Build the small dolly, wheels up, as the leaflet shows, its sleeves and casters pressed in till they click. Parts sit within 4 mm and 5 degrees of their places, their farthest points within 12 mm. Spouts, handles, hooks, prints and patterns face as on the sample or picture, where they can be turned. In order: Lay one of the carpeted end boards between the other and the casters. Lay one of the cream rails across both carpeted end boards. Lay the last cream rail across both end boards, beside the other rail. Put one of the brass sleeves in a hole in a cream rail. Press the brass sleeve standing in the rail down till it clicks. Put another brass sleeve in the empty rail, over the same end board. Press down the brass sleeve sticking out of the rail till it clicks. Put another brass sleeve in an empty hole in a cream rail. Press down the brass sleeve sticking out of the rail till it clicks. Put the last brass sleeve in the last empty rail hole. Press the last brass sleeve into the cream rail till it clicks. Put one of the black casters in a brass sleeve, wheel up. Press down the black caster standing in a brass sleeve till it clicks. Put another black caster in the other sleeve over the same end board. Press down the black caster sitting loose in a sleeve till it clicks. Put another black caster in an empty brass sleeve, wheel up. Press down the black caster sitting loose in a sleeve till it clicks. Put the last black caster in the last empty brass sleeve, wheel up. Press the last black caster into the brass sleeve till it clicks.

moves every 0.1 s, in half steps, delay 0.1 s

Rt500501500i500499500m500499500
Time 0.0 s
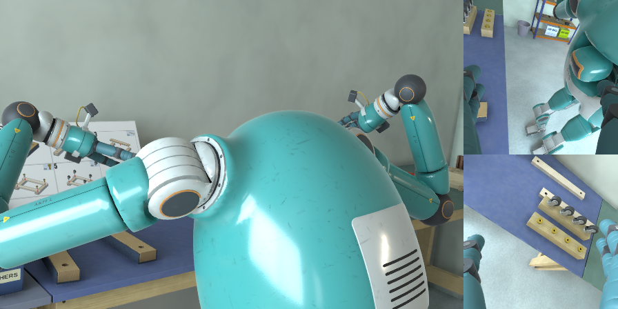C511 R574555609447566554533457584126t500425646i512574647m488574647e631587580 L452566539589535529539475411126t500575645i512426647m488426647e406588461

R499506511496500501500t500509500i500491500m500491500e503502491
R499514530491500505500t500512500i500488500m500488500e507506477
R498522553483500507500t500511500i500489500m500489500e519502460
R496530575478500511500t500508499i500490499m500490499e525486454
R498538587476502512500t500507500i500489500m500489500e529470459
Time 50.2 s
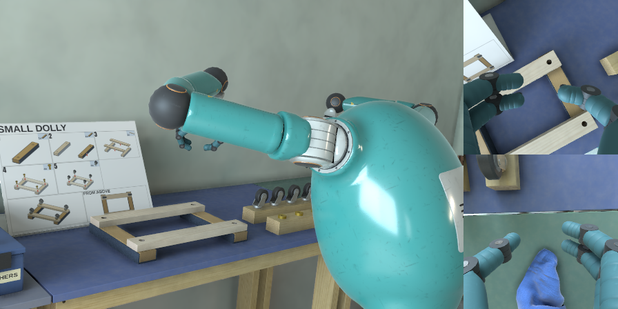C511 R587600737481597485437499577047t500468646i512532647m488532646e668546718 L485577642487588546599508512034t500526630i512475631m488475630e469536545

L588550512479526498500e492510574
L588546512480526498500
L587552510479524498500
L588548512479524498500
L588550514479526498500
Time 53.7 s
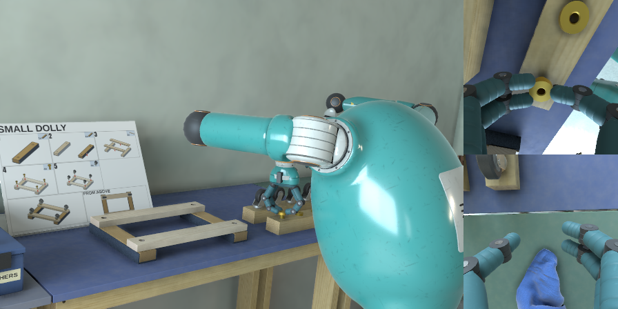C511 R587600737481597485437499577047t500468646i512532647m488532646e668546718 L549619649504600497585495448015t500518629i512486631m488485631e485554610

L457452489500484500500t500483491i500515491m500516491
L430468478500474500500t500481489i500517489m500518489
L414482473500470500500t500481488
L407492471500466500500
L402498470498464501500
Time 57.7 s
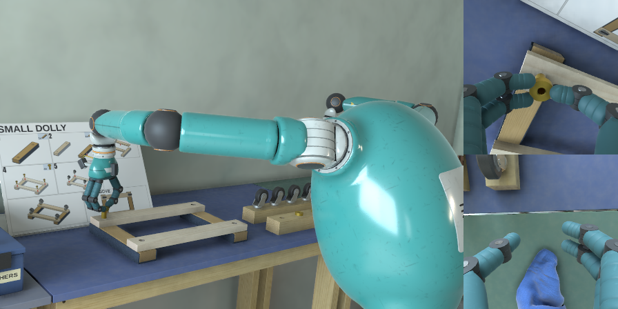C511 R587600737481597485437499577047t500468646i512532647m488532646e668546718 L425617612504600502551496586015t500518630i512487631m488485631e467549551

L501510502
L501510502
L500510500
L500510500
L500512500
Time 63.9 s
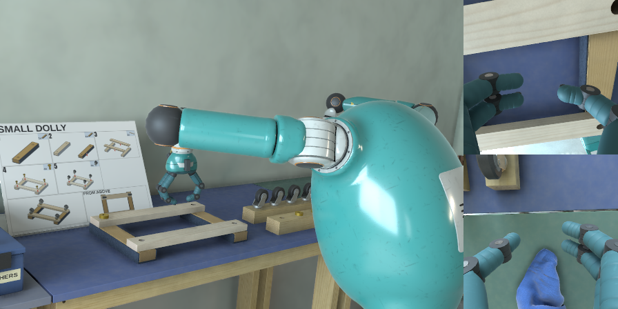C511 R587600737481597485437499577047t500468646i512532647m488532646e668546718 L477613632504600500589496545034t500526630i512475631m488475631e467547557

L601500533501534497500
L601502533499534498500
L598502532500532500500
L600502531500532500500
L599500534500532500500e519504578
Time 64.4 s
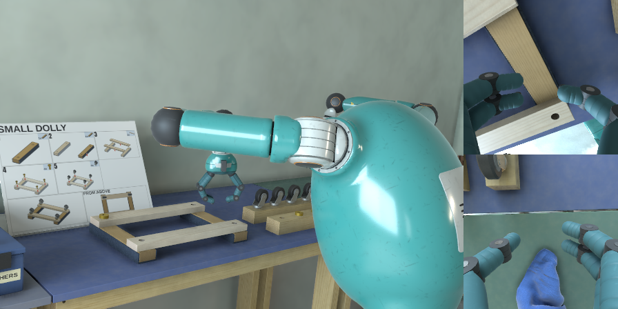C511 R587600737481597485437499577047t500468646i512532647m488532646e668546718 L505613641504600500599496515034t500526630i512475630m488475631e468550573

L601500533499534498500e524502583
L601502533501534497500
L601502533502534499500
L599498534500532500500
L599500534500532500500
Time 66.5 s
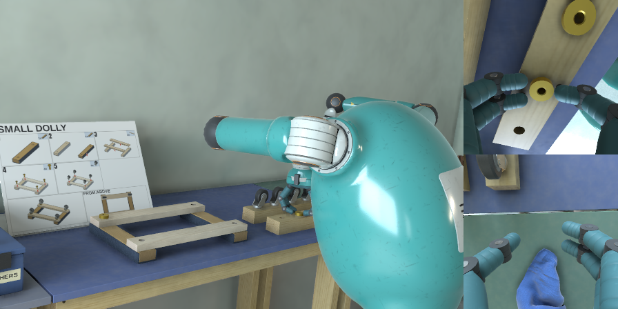C511 R587600737481597485437499578047t500468646i512532647m488532646e668546718 L563624661504600498586495449026t500522630i512479630m488480631e498559622

Lt500497499i500505500m500505500
Lt500496499i500505500m500505500
Li500505500m500505500
Lt500502500i500502500m500499500
Lt500494496i500505497m500505497
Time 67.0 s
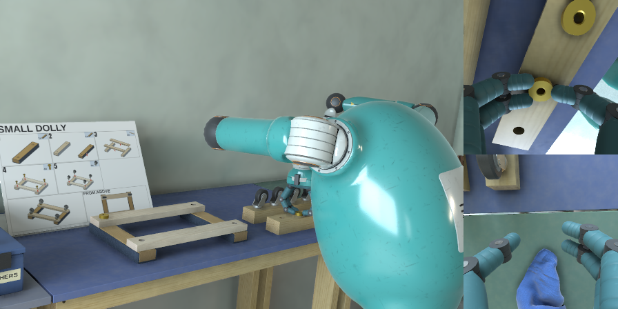C511 R587600737481597485437499577047t500468646i512532647m488532646e668546718 L563624660504600498586495449017t500519630i512485631m488485631e498559622

Lt500486492i500510494m500510494
Lt500483490i500513493m500513493
hold
L500498500t500483491i500514492m500515492
L500482500i500515492
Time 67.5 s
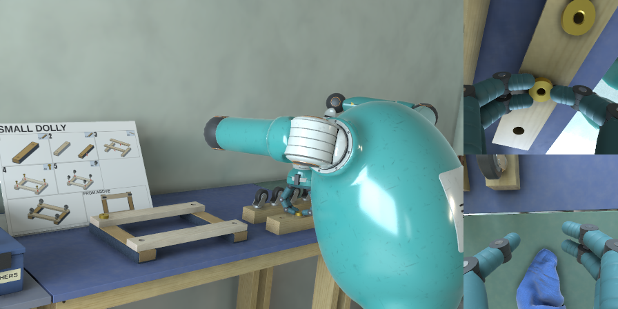C511 R587600737481597485437499577047t500468646i512532647m488532646e668546718 L563624660504600498586495449015t500518629i512486631m488485630e498559622

L498462501t500483490i500516491m500516491
L496446499500498500500
L491442492500496500500t500483489i500517489m500517490
L471450476500488500500t500482489m500518490
L449464459500478500500
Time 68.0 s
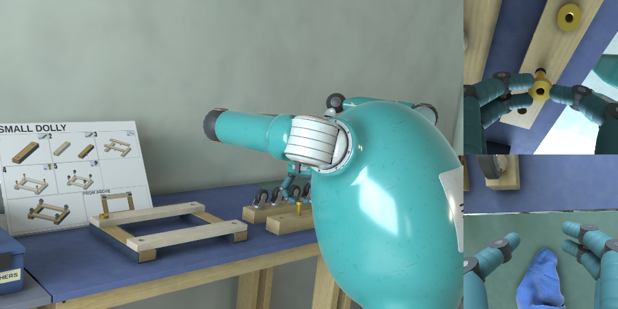C511 R587600737481597485437499577047t500468646i512532647m488532646e668546718 L562613660504600498587495451015t500517629i512486631m488485631e496553622

L433480448498472501500m500518489
L427490441498468501500e437488428
L422496439500466500500e435490414
L419498436500466500500e438494404
L418502434498464501500e445496398
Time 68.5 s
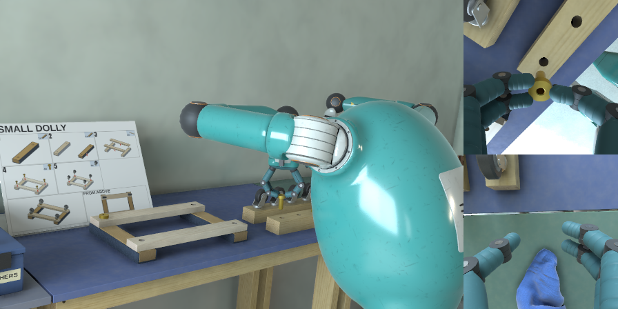C511 R587600737480597485437499578047t500468646i512532647m488532646e668546718 L544608646504600499597496475015t500517629i512486631m488485631e480549604

L418500434498464501500
L418500434498464501500
L419500436498464501500
L419500436500464500500
L418500434500464500500
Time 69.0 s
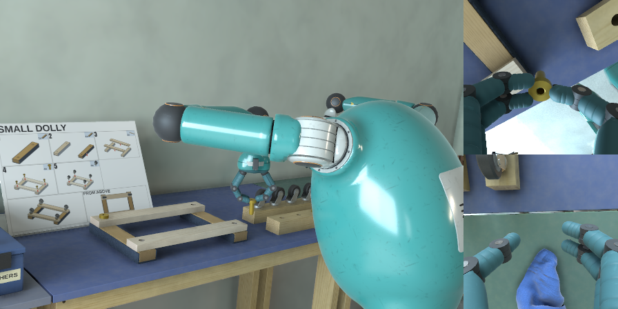C511 R587600737480597485437499577047t500468646i512532647m488532646e668546718 L522608627505600500599495510015t500517629i512486631m488485631e468548573

L418500434498466501500e502476380
L417500436498466501500e512472385
L416500434498464501500e522470386
L418498434500464500500
L419498436501464502500
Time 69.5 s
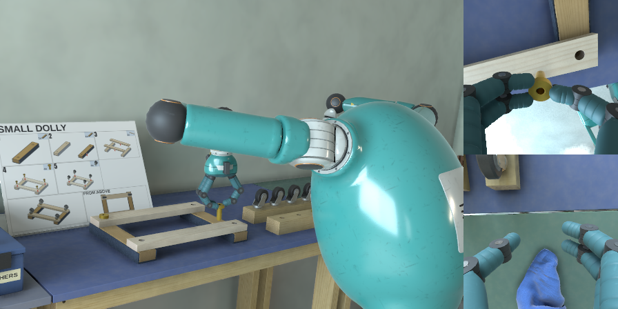C511 R587601737480597485437500578047t500468646i512532647m488532646e668546718 L499608609505600501590495542015t500517629i512486631m488485631e470542539

L419504436498464501500
L417498436498466501500i500518488
L418498434501466502500
L421500435501464502500
L421502437500466500500
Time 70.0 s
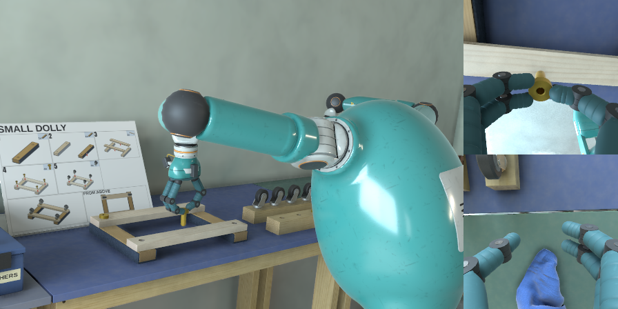C511 R587600737480597485437499577047t500468646i512532647m488532646e668545718 L477608591504600503571495570015t500518629i512486631m488485631e481534517

L425504442498468501500
L432506446498470501500
L449510458500478500500
L464514472501484502500
L481510487
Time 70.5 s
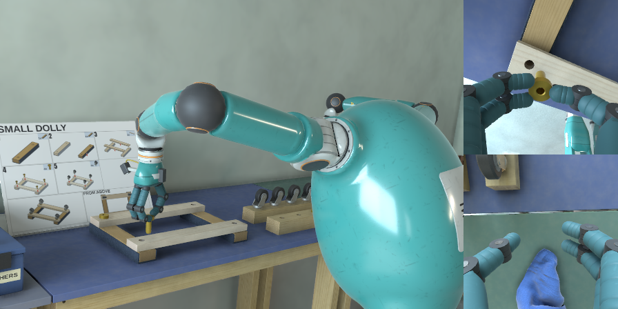C511 R587600737480597485437499578047t500468646i512532647m488532646e668545718 L458609576503600503549495587015t500518629i512486631m488485631e487530509

L494504495
hold
Lt500483490m500518488
hold
L501504502498500501500
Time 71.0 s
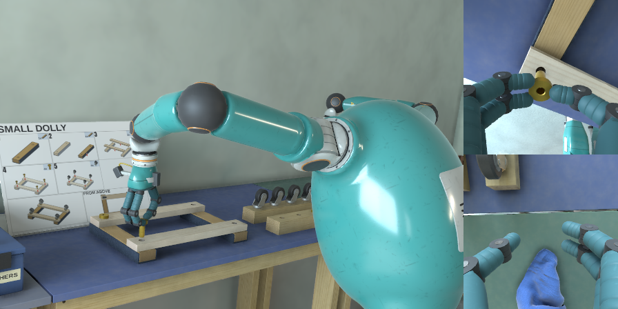C511 R587600737481597485437499578047t500468646i512532647m488532646e668545718 L456611574502600504545496589015t500518629i512486631m488485631e487530509

L501508502
L503510501
L503510501498500501500
L500510500
L500510500
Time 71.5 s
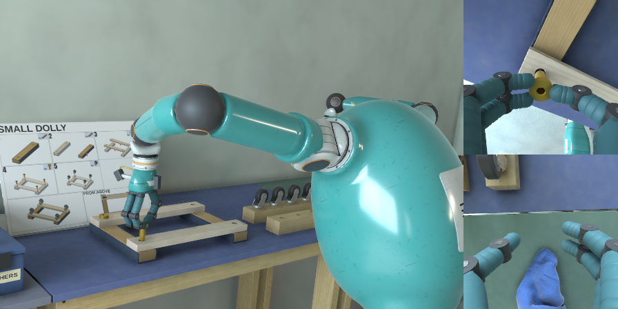C511 R587600737481597485437499577047t500468646i512532647m488532646e668545718 L456613575502600502546498589015t500518629i512486631m488485631e486531510

L500510500
L500510500
L500510500
L500510500
L500510500
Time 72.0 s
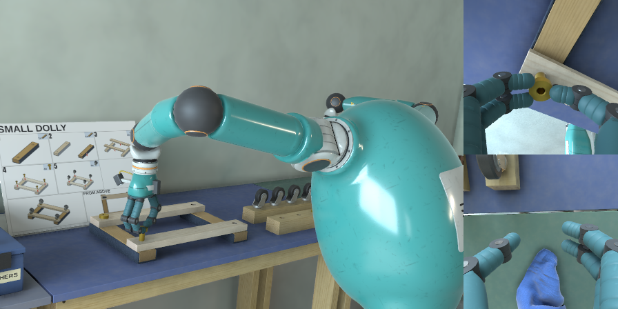C511 R587600737481597485437499577047t500468646i512532647m488532646e668545718 L456616575502600502546498589015t500518629i512486631m488485631e486532510

L500508500
L500508500
L500510500
L500510500
L500510500
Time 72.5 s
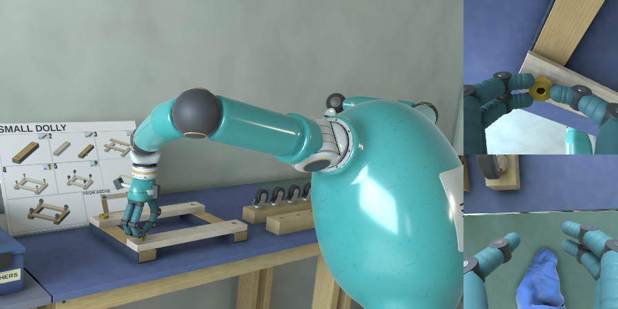C511 R587600737481597485437499578047t500468646i512532647m488532646e668545718 L456619575502600502546498589015t500518629i512486631m488485631e485533511

L500510500
L502510499
L502510499t500483491i500518487
L500510500
L500506500
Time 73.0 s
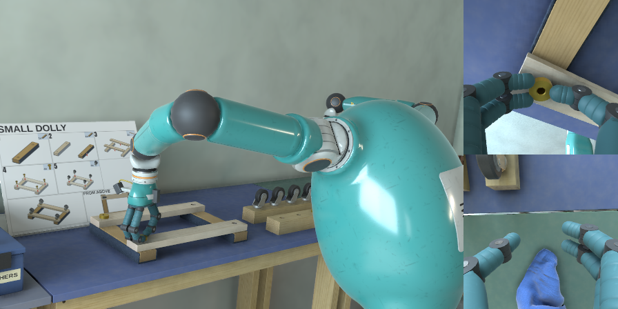C511 R587600737481597485437499578047t500468646i512532647m488532646e668545718 L456622575502600502546498589015t500518629i512486631m488485631e484534511

hold
hold
L500500500
hold
hold
hold
L500500500
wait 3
Lt500486493i500514490m500514491
L500502500t500495498i500505497m500505497
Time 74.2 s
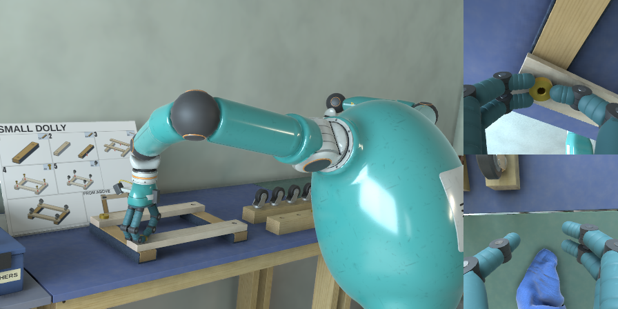C511 R587600737481597485437499578047t500468646i512532647m488532646e668545718 L456622575502600502546497589015t500518629i512486631m488485631e484534511

L500504500t500501500i500499500m500499500
Lt500502500i500498500m500498500
Lt500504500i500496500m500496500
Lt500505500i500495500m500495500
Lt500508502i500491500m500492500
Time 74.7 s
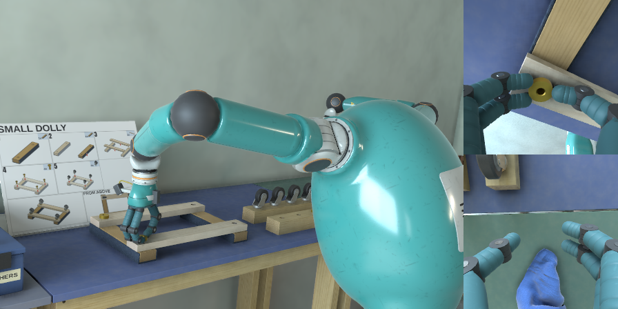C511 R587600737481597485437499578047t500468646i512532647m488532646e668545718 L456622575502600502546498589020t500521629i512484631m488483631e484535511

Lt500504500m500494500
Li500493500m500496500
Lt500499499
hold
Li500498500
Li500499500
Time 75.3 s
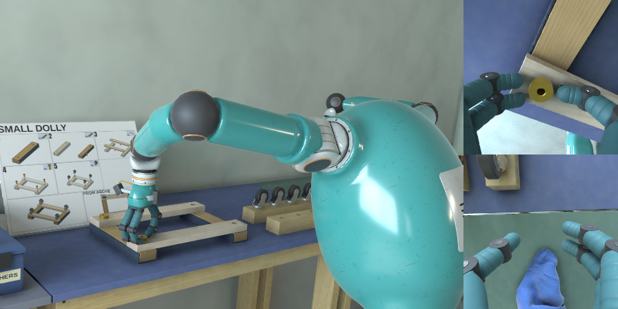C511 R587600737481597485437499578047t500468646i512532647m488532646e668545718 L456622575502600502546498589032t500525629i512475631m488476631e484535511

L500492500
L500484500i500501500
L500480500i500502500
L501482502
L506488511
L510496520
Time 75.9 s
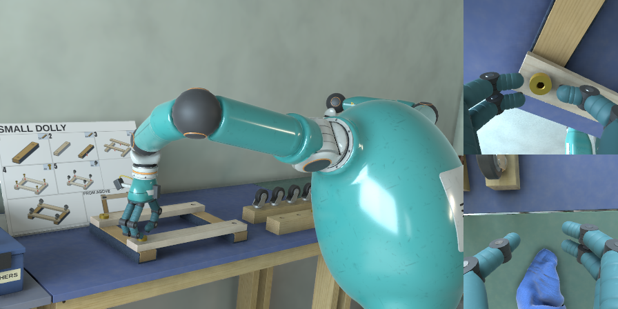C511 R587600737481597485437499578047t500468646i512532647m488532646e668545718 L456618575502600502546498589032t500525629i512475631m488476631e485533511

L512500525
L512502524
L506510513
L501518504
L499522498
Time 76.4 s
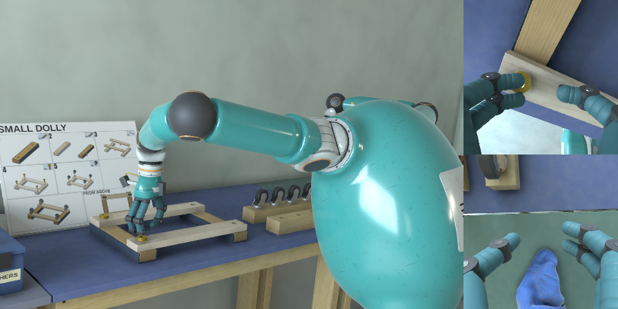C511 R587600737481597485437499577047t500468646i512532647m488532646e668545718 L459619580502600502546498589032t500525629i512476631m488476631e483535513

L499524496
L499530496
L499534498
L501532497i500497504
L502530499i500496506m500495506
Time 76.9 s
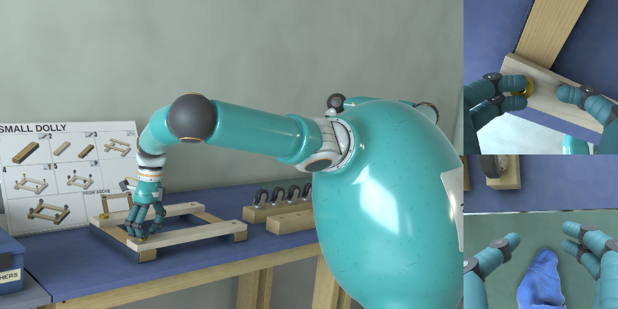C511 R587600737480597485437499577047t500468646i512532647m488532646e668545718 L458621580500600501545499589028t500525629i512479626m488479626e482537514

Li500495507m500494507
Li500494508m500493508
L503526501t500502500i500491509m500491509
L503510503i500490509m500490509
L506492506t500501500i500490509m500489509
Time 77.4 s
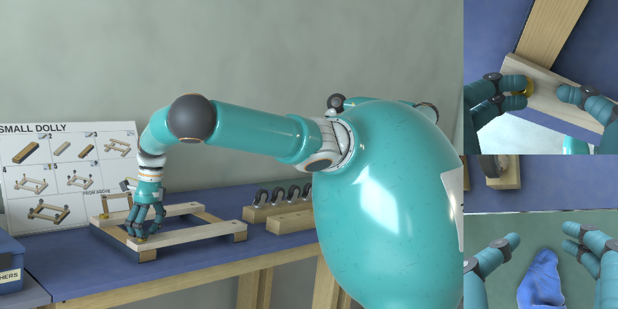C511 R587601737480597485437499578047t500468646i512532647m488532646e668545718 L458621580500600501545500589030t500526629i512478628m488478628e482537514

L519472513503508495500i500491507m500490507
L535458525503516497500i500493504m500492504
L556464543502526499500i500501498m500502498
L574484556500534500500i500505495m500506495
L581496562499538498500
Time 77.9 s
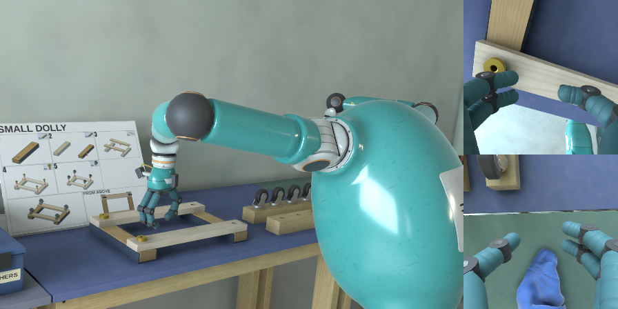C511 R587600737481597485437499578047t500468646i512532647m488532646e668545718 L468613587502600502558498581039t500526629i512470635m488470635e482536515

L581500562501538497500i500503497e470524550
L581500562502538499500e467524561
L581500562500536500500i500501499e465528570
L581502562499536498500
L579500565499538498500
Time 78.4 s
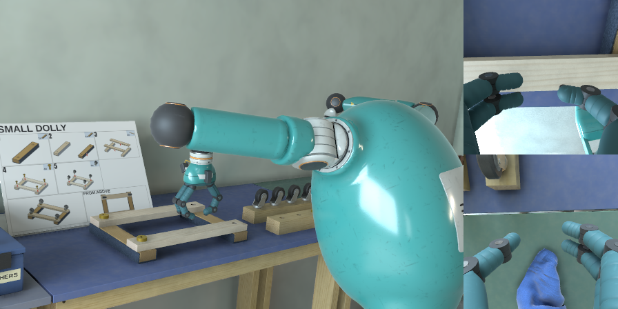C511 R587600737481597485437499578047t500468646i512532647m488532646e668545718 L490613605503600501583497556034t500526629i512474631m488474631e473543530

L581502562499538498500
L583502562502538499500
L581502562502538499500e493524609
L581500562499536498500e501518615
L581500562499536498500e510518617
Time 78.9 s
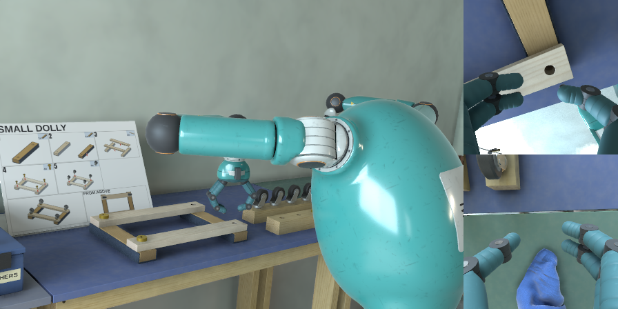C511 R587600737481597485437499578047t500468646i512532647m488532646e668545718 L512613622503600500597497522034t500526629i512475630m488474631e467552558

L581502562500538500500
L579500563502538499500
L581500562501536497500
L580502561499536498500
L581500562500538500500
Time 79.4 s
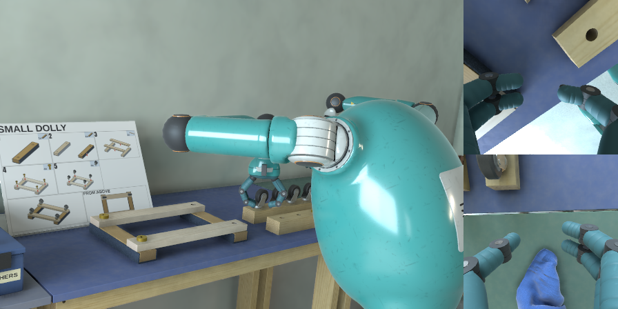C511 R587600737481597485437499577047t500468646i512532647m488532646e668545718 L534613639504600498599496487034t500526629i512475630m488474631e473556590

L581500562502538499500
L581502562502538499500
L581502562502538499500
L581500562501536497500
L581500562501536497500
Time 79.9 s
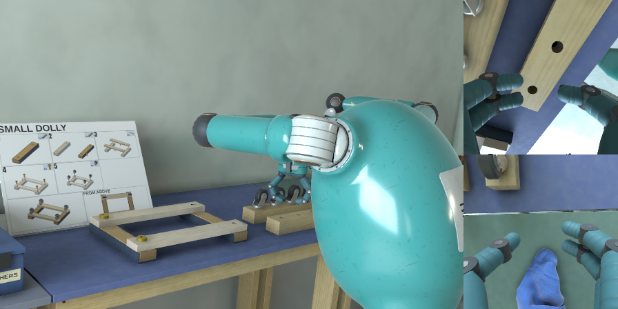C511 R587600737481597485437499577047t500468646i512532647m488532646e668545718 L557614656503600497588496452034t500526629i512475630m488474631e490557615

L580504561502538499500
L577518557502536499500
L567532552502530499500
L540540533502518499500
L514542512
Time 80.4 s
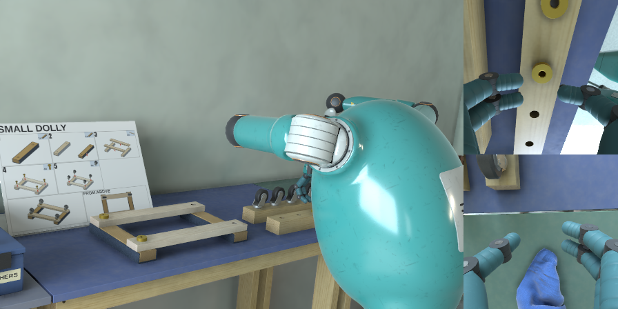C511 R587600737481597485437499577047t500468646i512532647m488532646e668545718 L577618672503600496569495427034t500526629i512475630m488474631e512558631

L500526500
L499508498500500500500
hold
hold
L499502498t500497500i500504500m500505499
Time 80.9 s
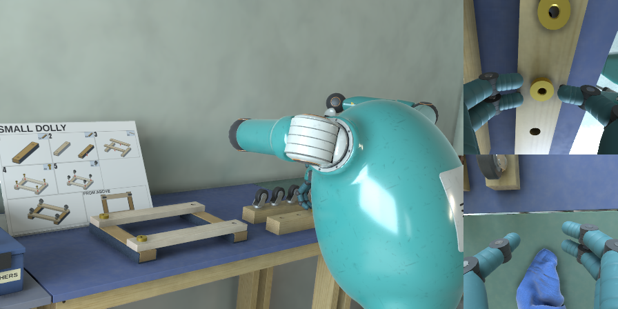C511 R587600737481597485437499577047t500468646i512532647m488532646e668545718 L578623672503600496568495427034t500526629i512475630m488474631e515561632

L499504498t500496500i500505500
L499504498t500496500m500505500
Lt500497500i500505500m500505500
Lt500498500i500505500m500505500
Lt500498500i500505500m500505500
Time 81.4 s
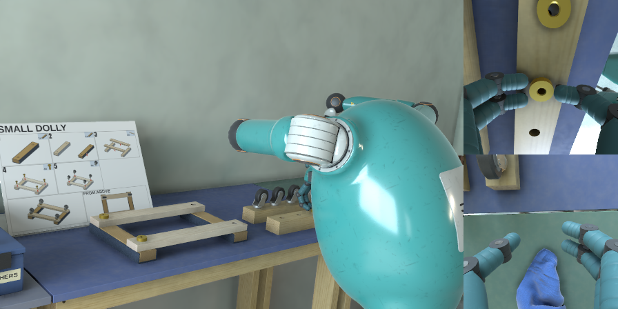C511 R587600737481597485437499578047t500468646i512532647m488532646e668545718 L577624672503600496568495427024t500522630i512480630m488480631e515561632

Lt500497500i500505500m500505500
Lt500496500i500505500m500505500
Lt500501500i500505500m500501500
Lt500497498i500502499m500503499
Lt500489493i500507495m500508495
